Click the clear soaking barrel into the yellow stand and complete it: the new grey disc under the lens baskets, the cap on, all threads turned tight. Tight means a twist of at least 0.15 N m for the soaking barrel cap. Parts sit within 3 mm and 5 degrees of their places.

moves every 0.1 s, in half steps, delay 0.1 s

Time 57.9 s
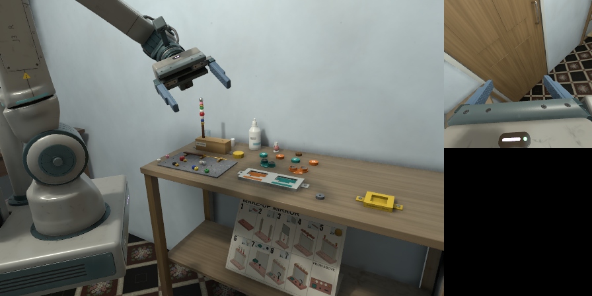C519 R491524402550546426413529460110e404454395

hold
B505500500
B518500500
B534500500
B544500500
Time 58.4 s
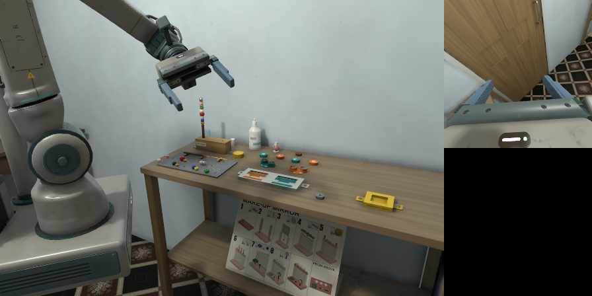C519 R494523403550546426413530460110e407454395

B543500500
B531500500
B514500500
hold
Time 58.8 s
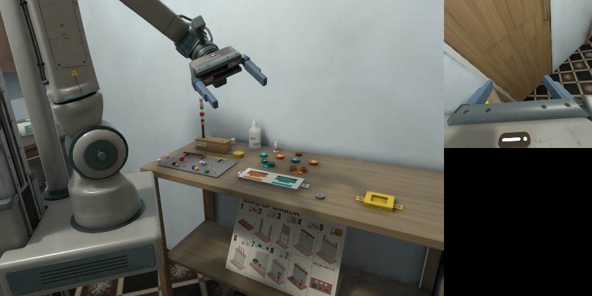C519 R511524408549546426413529460110e423454400

hold
hold
hold
hold
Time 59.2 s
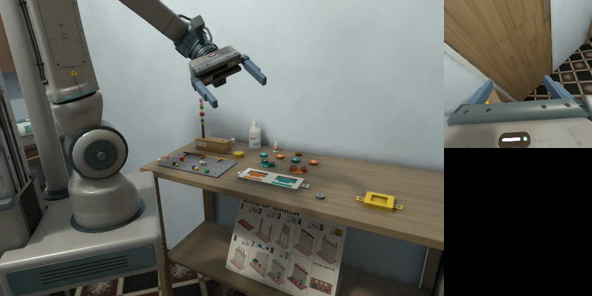C519 R510524408550546426413529460110e424454400

hold
R489508532500500500460
R478518566500496500460
R471526593499490503460
R467528602498482504485
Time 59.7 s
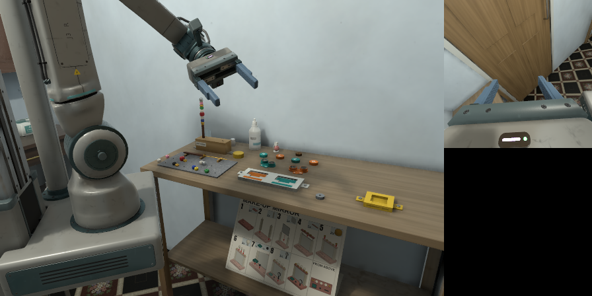C519 R508526414551546427414529459072e426454402

R465528608497474506500
R465530608498466508500
R468530604498462508500
R469528601498462508500
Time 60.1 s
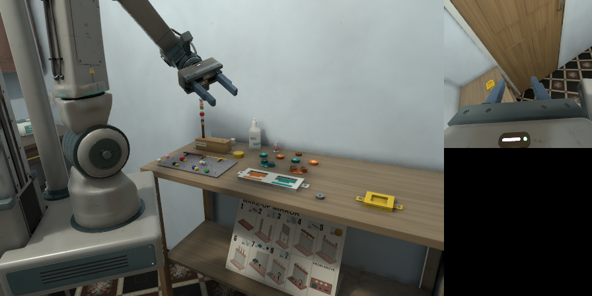C519 R500532436561547436421525443057e433454409

R469528601496462509500
R468530600496462509500
R465530599497460506500
R462530603497460506500
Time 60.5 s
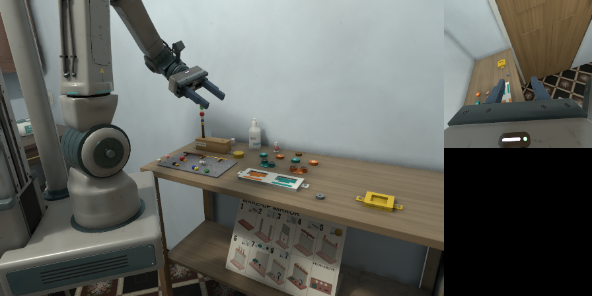C519 R493538458574549453439519423057e438455417

R461534604496462509500
R460536606494464510500
R458536607495464507500
R456536608495466507500
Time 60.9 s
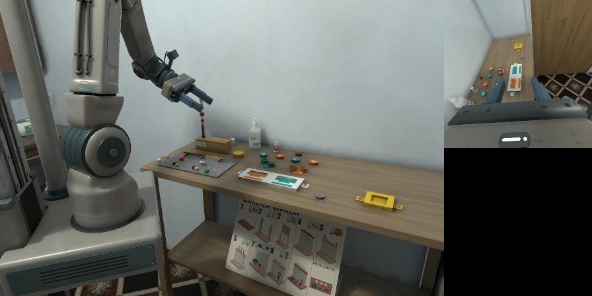C519 R485544480581552473461513409057e443458428

R456538608496468509500
R457538610496472509500
R459538609496474509500
R461538608495476507500
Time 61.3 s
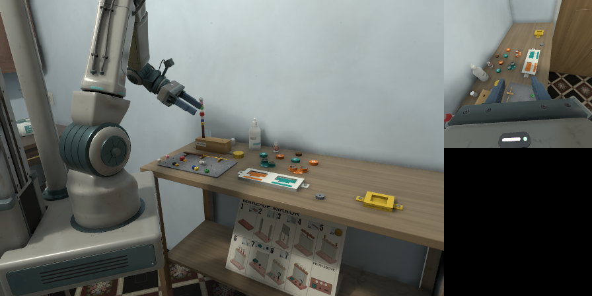C519 R476552503582557490483508402057e448464443

R463536607495478507500
R464536609496480509500
R466536610496482509500
R472538611496482509500
